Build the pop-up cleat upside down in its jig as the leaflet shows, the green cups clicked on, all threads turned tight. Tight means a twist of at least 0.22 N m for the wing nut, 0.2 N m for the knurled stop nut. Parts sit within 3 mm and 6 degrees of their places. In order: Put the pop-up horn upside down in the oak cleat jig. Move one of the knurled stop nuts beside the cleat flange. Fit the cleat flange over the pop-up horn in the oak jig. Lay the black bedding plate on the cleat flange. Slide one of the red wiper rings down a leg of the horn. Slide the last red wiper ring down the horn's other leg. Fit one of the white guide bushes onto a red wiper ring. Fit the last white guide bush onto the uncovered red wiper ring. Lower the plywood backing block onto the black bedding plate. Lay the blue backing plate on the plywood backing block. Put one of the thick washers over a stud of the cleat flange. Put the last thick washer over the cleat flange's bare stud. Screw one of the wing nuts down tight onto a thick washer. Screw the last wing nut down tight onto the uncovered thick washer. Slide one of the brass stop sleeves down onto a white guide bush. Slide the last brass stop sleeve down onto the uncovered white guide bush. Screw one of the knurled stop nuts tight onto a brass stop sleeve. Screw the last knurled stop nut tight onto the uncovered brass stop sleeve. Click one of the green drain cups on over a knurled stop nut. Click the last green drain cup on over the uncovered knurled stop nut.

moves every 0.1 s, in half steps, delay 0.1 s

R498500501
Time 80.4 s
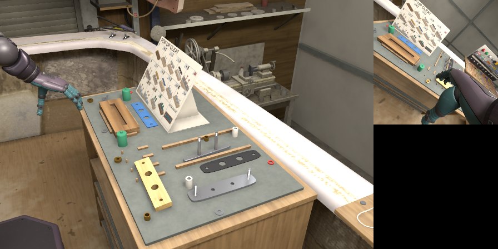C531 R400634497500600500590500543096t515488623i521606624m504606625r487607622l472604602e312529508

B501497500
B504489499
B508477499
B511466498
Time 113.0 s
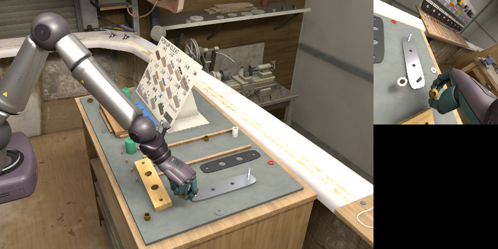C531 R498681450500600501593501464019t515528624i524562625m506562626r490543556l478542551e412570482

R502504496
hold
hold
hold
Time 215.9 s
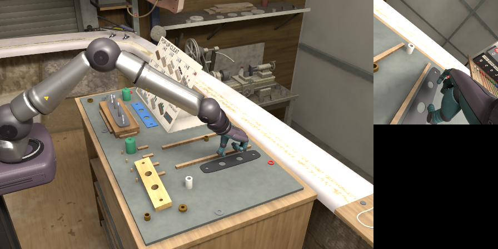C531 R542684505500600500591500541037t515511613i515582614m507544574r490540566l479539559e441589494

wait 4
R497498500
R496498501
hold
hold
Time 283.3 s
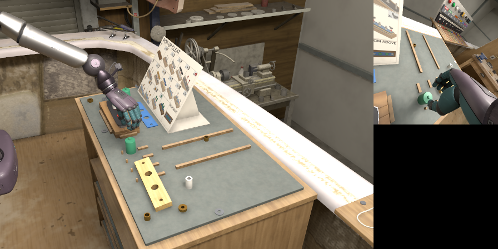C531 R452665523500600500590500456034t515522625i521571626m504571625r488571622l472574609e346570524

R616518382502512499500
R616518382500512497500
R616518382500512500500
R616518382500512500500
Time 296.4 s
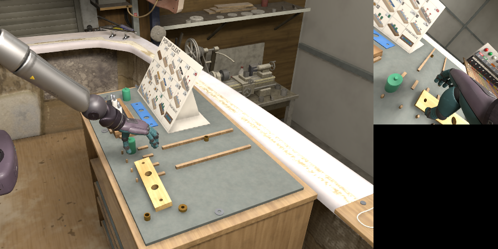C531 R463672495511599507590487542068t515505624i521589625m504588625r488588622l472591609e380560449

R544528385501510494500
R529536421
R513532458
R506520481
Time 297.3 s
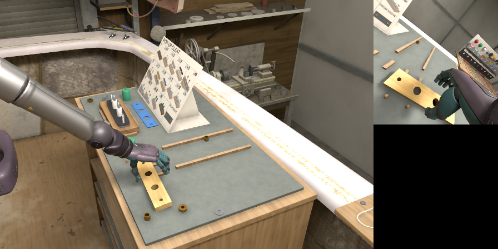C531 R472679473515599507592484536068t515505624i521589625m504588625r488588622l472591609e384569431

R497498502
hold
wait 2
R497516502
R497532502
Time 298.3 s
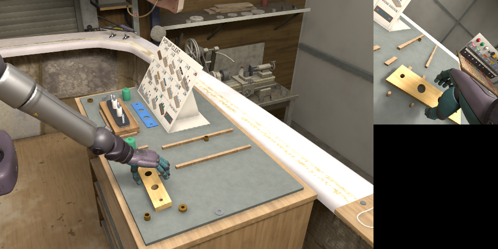C531 R472685474514599507592484536068t515505624i521589625m504588625r488588622l472591609e388572431

R497518500e512512493
Re506506498
hold
hold
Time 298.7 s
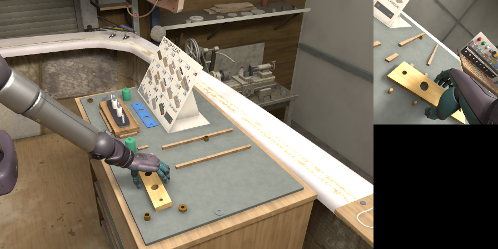C531 R472689474515599507592484536068t515505624i521589625m504588625r488588622l472591609e390575429

hold
Rt500507500i500494500m500494500r500495500l500495500
Rt500513500i500488500m500488500r500489500l500488500
Rt500513500i500488500m500488500r500489500l500488500
Rt500506500m500493500l500495500
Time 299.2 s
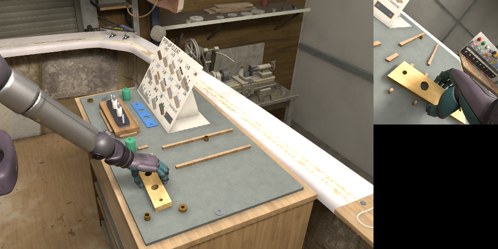C531 R472689474515599507592484536052t515513624i521580625m504580626r488581622l472581609e390575429

Ri500501500m500501499r500499499
Rt501511499i500499500m500501499r500499499
Rt501518498i500495499m500499499r500498500
Rt501516498i500493499m500496499r500498500
R498496501t501517497i500489499m500492499l500497500
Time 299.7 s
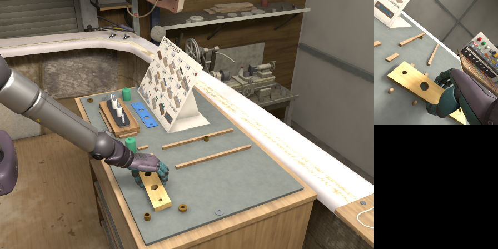C531 R472689474514599507592484536050t515515624i521580626m504580625r487580622l472579609e390575429

R498482501t500517497
R498464501
R495432504m501494499l500499500
R491408514
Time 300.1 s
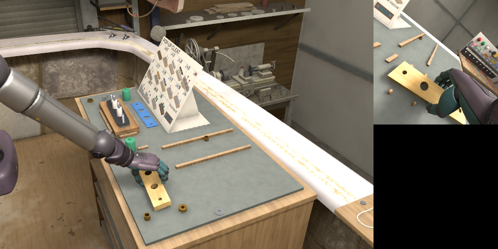C531 R472687474514599506592484536049t515515624i521579626m504579625r487579622l472576609e389574430

R481400544498500501500
R469410580
R457430614498500504500
R450448634499500506500
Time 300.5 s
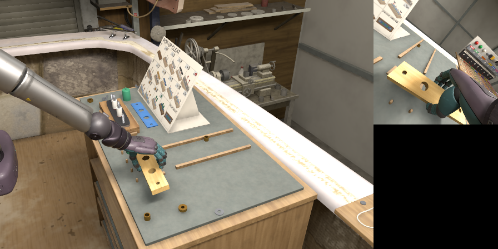C531 R470673479514599506592485536049t515515624i521579626m504579625r487579622l472575609e381564438

R447462634498500507500
R451468626
R454472616498498504500
R456472612498498504500
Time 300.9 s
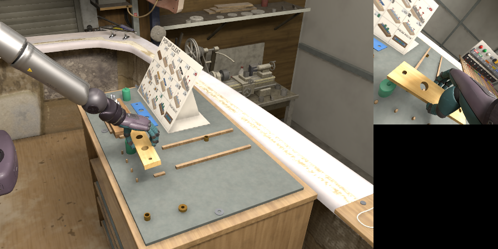C531 R464667497511599505592488537049t515515624i521579626m504579625r487579622l472575609e375556460

R458474611498498504500
R457474614498498504500e453492592
R453474622498498504500e455498581
R451472628498498504500e458500574
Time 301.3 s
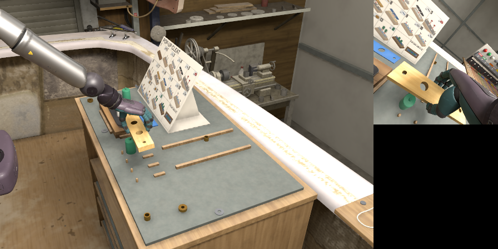C531 R456663517508600504592491537049t515515624i521579626m504579625r487579622l472575609e368554477

R448470638498498504500e458504574
R444468646496498505500
R441468653496498505500
R438468655498498507500
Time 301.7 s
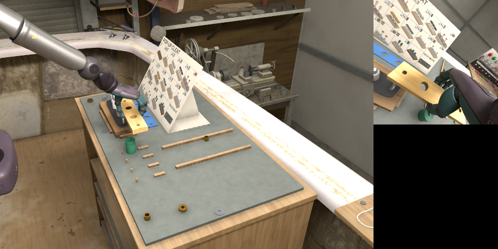C531 R449659538506600503592494539049t515515624i521579626m504579625r487579622l472575609e361554488

R439468657
R438468655499498506500
R442478650499498506500
R445492638498498507500
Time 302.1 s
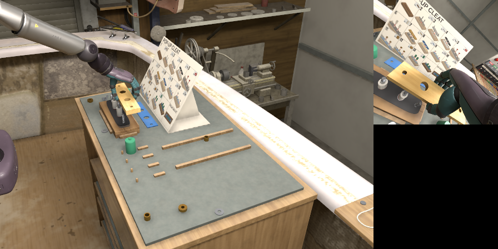C531 R440654563503600501592497539049t515515624i521579626m504579625r487579622l472575609e357557499

R459518603t499518497m500494499r501497500
R473540565
R486540528
hold
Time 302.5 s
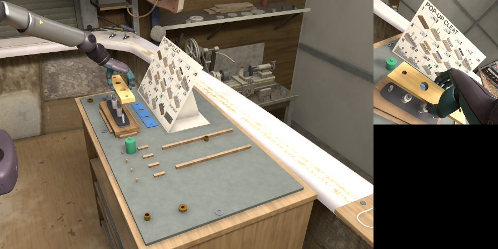C531 R433655581500600500592500540049t515515624i521579626m504579625r488579622l472575609e357562510

hold
hold
hold
hold
hold
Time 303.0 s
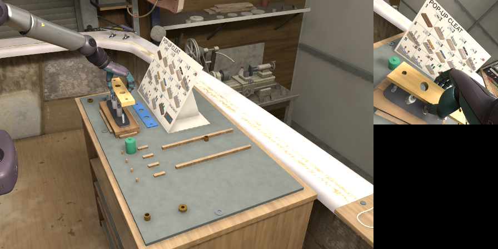C531 R433659583500600500592500540049t515515624i521579626m504579625r488579622l472575609e357563512

hold
R501498494
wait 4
R487502492
R475508486
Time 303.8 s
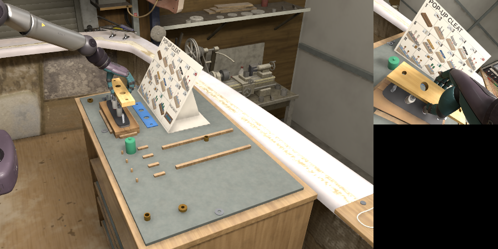C531 R433659582500600500592500540049t515515624i521579626m504579625r488579622l472575609e357563512

R470516483
R473524483
R482534489
R490542493500502500500
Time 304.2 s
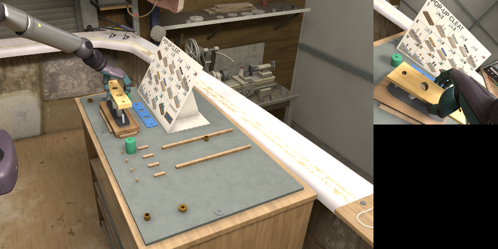C531 R429661581500600500592500540049t515515624i521579626m504579625r488579622l472575609e355562511

R495542496
R498538497
R499528496
R500522497
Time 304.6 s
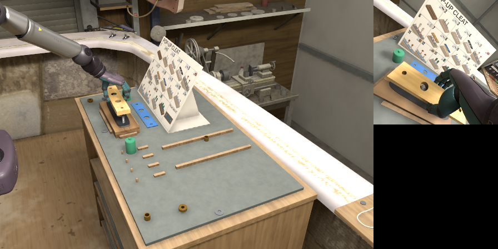C531 R428668580500600500592500539049t515515624i521579626m504579625r488579622l472575609e354564515

hold
hold
hold
hold
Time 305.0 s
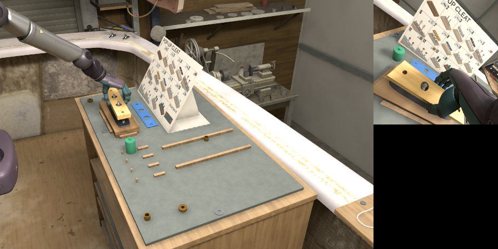C531 R428671580500600500592500539049t514515624i521579626m504579626r488579622l472575609e354565516

R497498500
Rt501518497
R496498501497498500500
R496498498
R496498495496498498500
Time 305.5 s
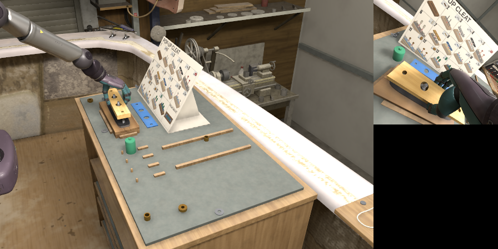C531 R428671580500600500592500539049t515515624i521579626m504579626r488579622l472575609e354565517

hold
R498498494
R500498493499502498500
hold
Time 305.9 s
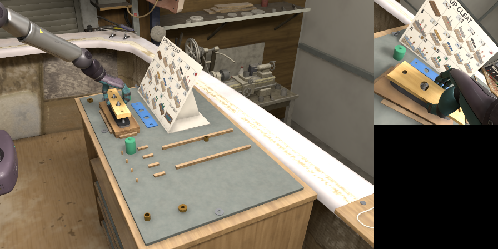C531 R428671580500600498592500540049t515515624i521579626m504579626r488579622l472575609e354566517

R502496496497502500500
R503496498
R504496499
hold
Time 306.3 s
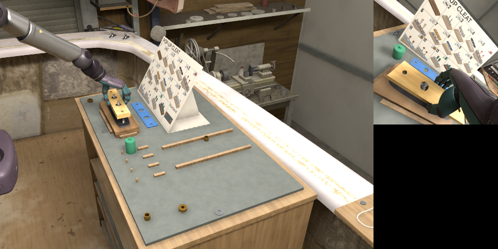C531 R428671580501600497592500540049t515515624i521579626m504579626r488579622l472575609e353566517

R503498500500498500500
R498498501
hold
R497498500
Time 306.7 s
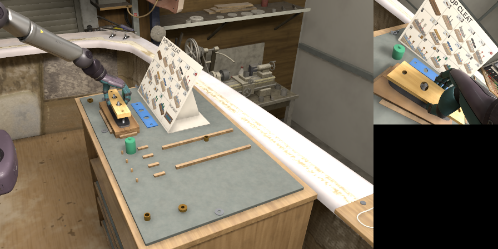C531 R428671580501600496592501540049t515515624i521578626m504579626r488579622l472575609e354566517

R496498498502502499500
hold
hold
R499496496
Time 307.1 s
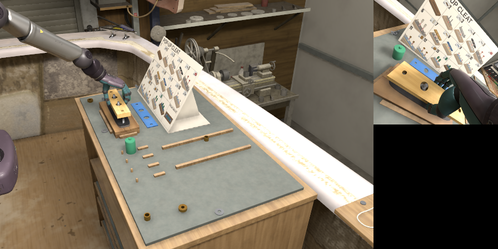C531 R428671581501600497592500540049t515515624i521579626m504579626r488579622l472575609e353566518

hold
hold
R499508496
R499518496
R499526496503500500500
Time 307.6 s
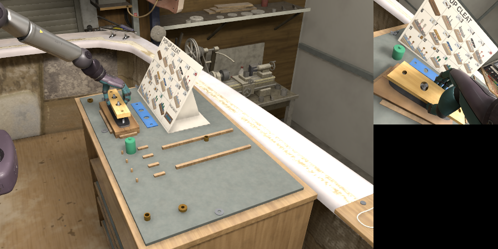C531 R428671580501600497592500539049t515515624i521579626m504579626r488579622l472575609e353566518

R498528497
R499528496504498502500
R499526498
R500522497
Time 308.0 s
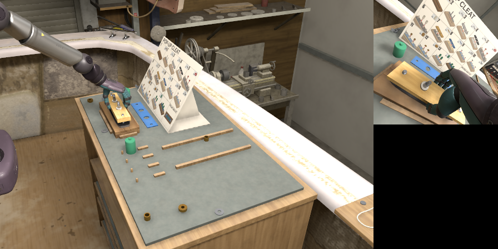C531 R428676580500600498592500540049t515515624i521579626m504579626r488579622l472575609e354568520

R500518497
hold
hold
R498500497
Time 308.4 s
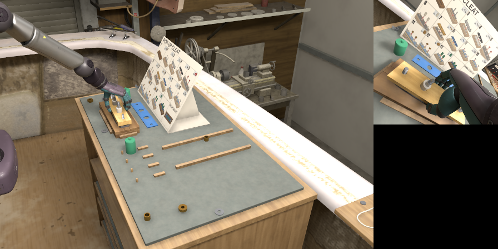C531 R428679580500600499592500540049t515515624i521579626m504579626r488579622l472575609e355569522

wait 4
Rt500509499i500495499m500497499r500499500
Rt500501500i500500501m500499500r500500501
Rt500498500i500502500m500502500r500502500l500502500
Rt500496500i500504500m500504500r500504500l500505500
Rt500492500i500509499m500509500r500508499l500512500
Ri500507500m500507500l501509500
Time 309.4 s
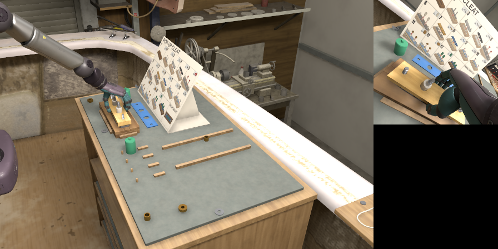C531 R428680580500600499592500540054t515512624i521581626m504581626r488581622l472578609e354569522

Rt500496500m500504500
Rl501501500
Ri500499500l500502500
Rt500501500r499500500
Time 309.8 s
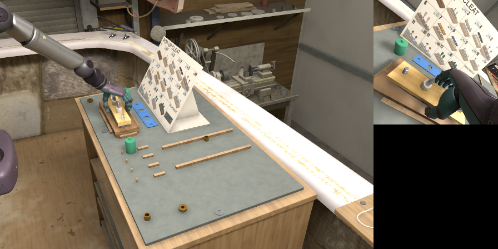C531 R428680580500600499592500540067t515506624i521588626m504588626r488588622l473587609e355569522

R499484498l500502500
R499460498
R503430500502494499500
R508408501500484500500
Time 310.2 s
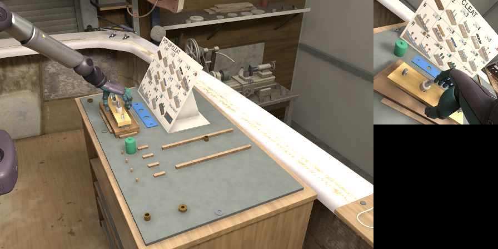C531 R428678580500600499592500540066t515506624i521587626m504588626r487588622l473588609e354569521

R519404506500466500500
R530420510500448500500
R540444513500434500500
R545466517503426500500
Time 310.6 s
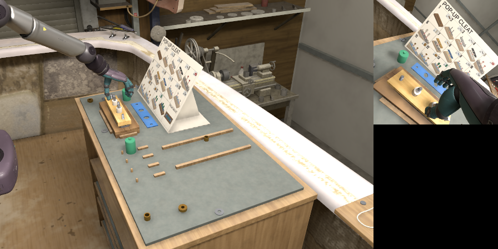C531 R430665581500600499585501553066t515506624i521587626m504588626r487588622l473588610e360562510

R545480517503424500500
R546490518503422500500
R546498518503422500500
R546502518503422500500
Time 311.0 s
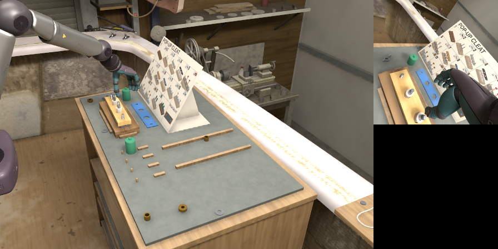C531 R438661585501600498553501585066t515506624i521587626m504588626r487588622l473588610e380564498

R545508517504422502500
R545512517504422502500
R546518515503422500500
R546526515503422500500
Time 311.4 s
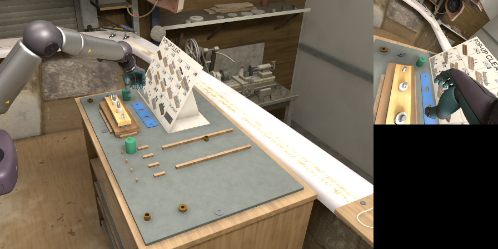C531 R445662588500600499513501599066t515506624i521587626m504588626r487588622l473588610e401576490

R545540517501424502500
R544560515501426502500
R536576511500438500500
R523582508500456500500
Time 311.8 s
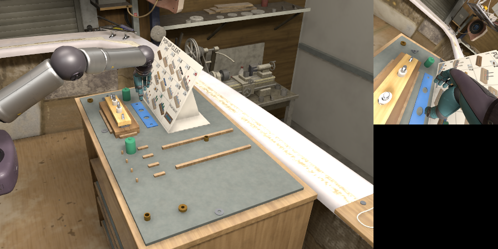C531 R452669591500600500472500596066t515506624i521587626m504588626r487588622l473588610e415595492

R510568503
R503542500
hold
hold
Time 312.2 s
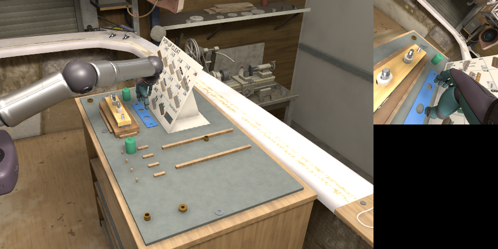C531 R455679592500600500459500591066t515506624i521587626m504588626r487588622l473588610e419608498

hold
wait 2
Rt500499500i500501500m500499500
Rt500496500i498506500m500487496r500493499l499501500
Rt500489500i496512500m501466480r501472490l502483501
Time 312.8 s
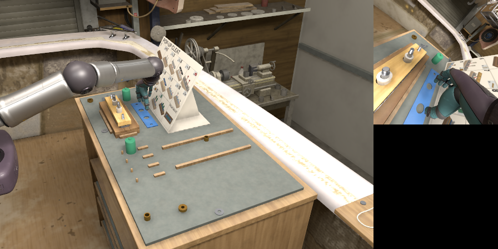C531 R455680592500600499459500591066t515506624i521587626m504588626r487588622l473588610e419609498

Rt500485499i495515498m502461462r502455466l506457487
Rt500487499i496511498m502473460r503464451l506453464
Rm501490475r502484460l502474452
Rt500497499m500497490r501498480
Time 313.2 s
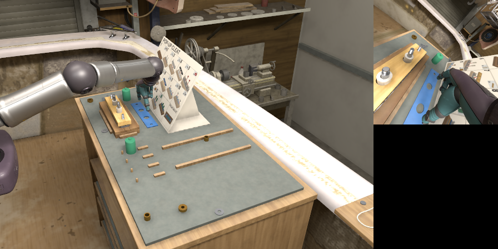C531 R455680592500600499459500591070t515489623i516605624m506544583r490540578l479538584e419609498

Rm500499494l500501488
Rm500500495r500500497l501501496
Rl501500498
hold
